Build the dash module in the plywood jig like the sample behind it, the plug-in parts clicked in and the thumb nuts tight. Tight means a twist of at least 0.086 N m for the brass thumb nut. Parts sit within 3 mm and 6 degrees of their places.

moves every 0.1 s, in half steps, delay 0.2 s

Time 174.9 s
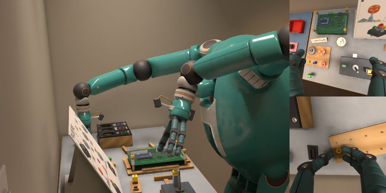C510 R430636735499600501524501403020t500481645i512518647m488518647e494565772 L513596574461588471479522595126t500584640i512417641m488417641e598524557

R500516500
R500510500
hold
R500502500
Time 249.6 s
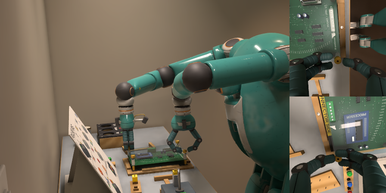C510 R477632701499600500506500400002t500487629i512503629m488508630e518572764 L531632678500600501600500504019t500518629i512482630m488483631e540552607

L500502502500506500500t500502500i500505500m500505500
L498502500500506500500i500505500m500505500
L498500500500504500500i500505500m500505500
L498500500500504500500i500505500m500505500
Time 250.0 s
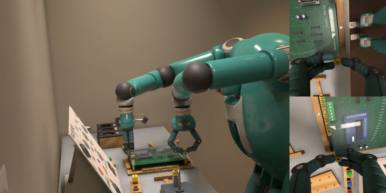C510 R477632701499600500506500400002t500487629i512503629m488508630e518572764 L532632679500600501600500500012t500517630i512488630m488488630e540552608

L500500500500506500500i500505500m500505500
L500500500500508500500i500505500m500499500
L500502500500516498500t500494498i500502498m500502498
L502502500500526498500t500491495i500504496m500505496
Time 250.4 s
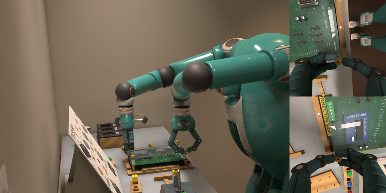C510 R477632701499600500506500400002t500487629i512503629m488508630e518572764 L531632679500600501600500497009t500518630i512493631m488492631e539552608

L502504500500536500500t500492496
L500502500500544502500t500493496i500505497
L498500500500546500500t500493496i500505497m500506497
L498500500500548500500t500492496i500506497
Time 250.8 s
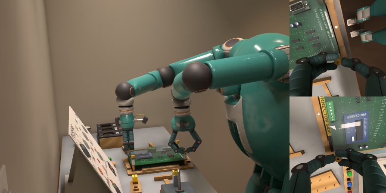C510 R477632701499600500506500400002t500487629i512503629m488508630e518572764 L532633679501600501597500475005t500515628i512493629m488493629e539551608

L498500500500548500500m500506497
L500500500500548500500t500490495i500508496m500506497
L500500502500548500500t500489494i500509495m500507497
L500500502500544500500t500488493i500510494m500506496e499490504
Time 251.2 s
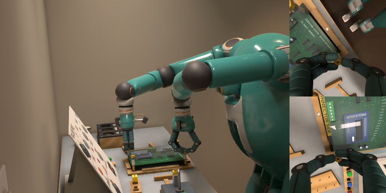C510 R477632701499600500506500400002t500487629i512503629m488508630e518572764 L532633679500600501583500443004t500515628i512493630m488494629e539550608

L500500502500528500500t500486492i500511494m500509495
Lt500487493
hold
hold
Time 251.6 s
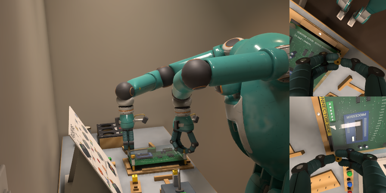C510 R477632701499600500506500400002t500487629i512503629m488508630e518572764 L532633678500600500565500424002t500513628i512493629m488495629e539549609

L498498502500498500500t500493497i500506498m500504498
L500494502500494500500t500500499i500501500m500501500
L500494502500484500500t500501500i500499500m500499500
L500496502500468500500t500502499i500498499m500497499
L500498502500440500500t500503499i500497499m500496499
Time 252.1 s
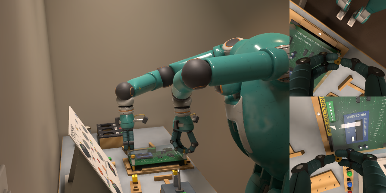C510 R477632701499600500506500400002t500487629i512503629m488508630e518572764 L531632679500600501568500426005t500515629i512492631m488495630e539549608

L500498500500412500500t500506499i500492499m500490499
L500498500500400500500t500506500i500490500m500489500
L498500500500404500500t500503501i500493501m500489500e500504498
L500502500500440500500t500498501i500497501m500495501
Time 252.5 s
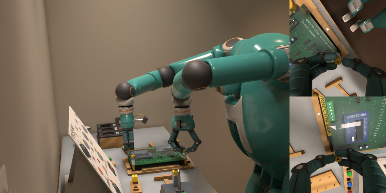C510 R477632701499600500506500400002t500487629i512503629m488508630e518572764 L532632679500600501597500477018t500521628i512486630m488486629e540551608

L500500500500478500500m500499501
L500500500500496500500
hold
Lt500495500i500504500m500504500
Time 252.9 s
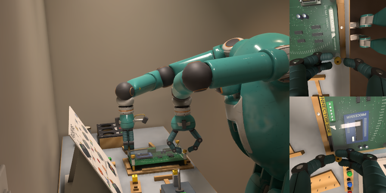C510 R477632701499600500506500400002t500487629i512503629m488508630e518572764 L532632679500600501600500504020t500519629i512483631m488482631e540551608

L498500500500502500500i500505500m500505500
L500500498500504500500i500505500m500505500
L500500498500506500500t500502500i500505500m500505500
L498502500500506500500t500502500i500505500m500505500
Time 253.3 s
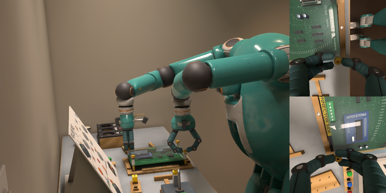C510 R477632701499600500506500400002t500487629i512503629m488508630e518572764 L532632679500600501600499502012t500515630i512487631m488486631e540551608

L498502500500506500500i500505500m500505500
L500500500500506500500i500505500m500505500
L500500500500506500500i500505500m500505500
L500500500500506500500t500496499i500502499m500502499
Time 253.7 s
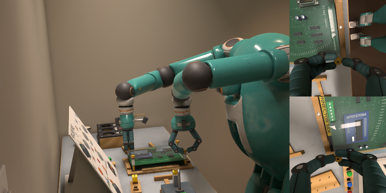C510 R477632701499600500506500400002t500487629i512503629m488508630e518572764 L531632679500600501600500498009t500517630i512492631m488491631e540551608

L500502500500514500500t500491495i500505496m500505496
L502502500500526500500t500486492i500509493m500509493
L500502500500540500500t500486491i500511493m500510493
L498502500500550500500t500486493i500512494m500511494
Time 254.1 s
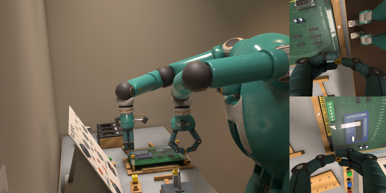C510 R477632701499600500506500400002t500487629i512503629m488508630e518572764 L532633679500600501599500483004t500514628i512493629m488493630e539551608

L498500500500554500500t500489494i500509495m500510495
L498500500500556500500t500491495i500508496m500507497
L498500500500556500500t500489494i500509495m500507496
L498500500500556500500t500487493i500511494m500507496
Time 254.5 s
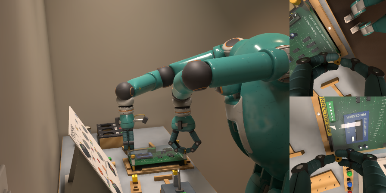C510 R477632701499600500506500400002t500487629i512503629m488508630e518572764 L532633678500600501587500451003t500514629i512493630m488495629e539550608

L500500502500556500500t500487492i500513493
L500500502500556500500t500486492m500508495
L500500502500556500500
L500500502500552500500m500506496
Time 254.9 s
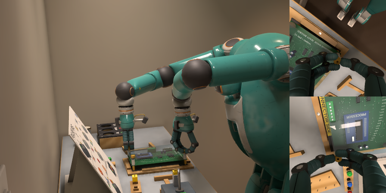C510 R477632701499600500506500400002t500487629i512503629m488508630e518572764 L532633678500600501556501417000t500513628i512492630m488499628e539549608

L500500502500534500500
hold
Li500515492m500503498
hold
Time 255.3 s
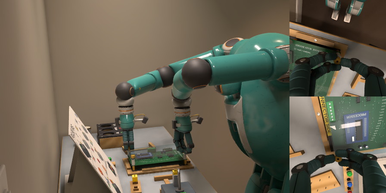C510 R477632701499600500506500400002t500487629i512503629m488508630e518572764 L531633678500600501538501408000t500513629i512491631m488501627e539549608

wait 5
L502496502498498500500t500491495i500510495m500502499
L502494502498494500500t500498499i500503499m500501500
L502496502500482500500t500501500i500499500m500499500
L502496502500468500500t500502499i500498499m500498499
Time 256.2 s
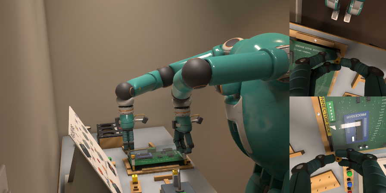C510 R477632701499600500506500400002t500487629i512503629m488508630e518572764 L531632678500600501539501408001t500513629i512491631m488500628e539548608

L502498502500442500500t500503499i500497499m500496499
L502498502500416500500t500505499i500495499m500493499e500500502
L502498502500402500500t500508501i500493499m500484500
L502498502500400500500t500505500m500482501
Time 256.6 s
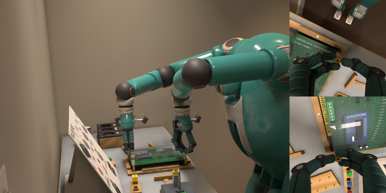C510 R477632701499600500506500400002t500487629i512503629m488508630e518572764 L531632678500600501566501424007t500517629i512488631m488497629e539549608

L502500500500402500500t500500501i500497500m500485502
L500502498500408500500t500497500m500495502
L498502500500442500500m500501501
L498500500500478500500t500498500
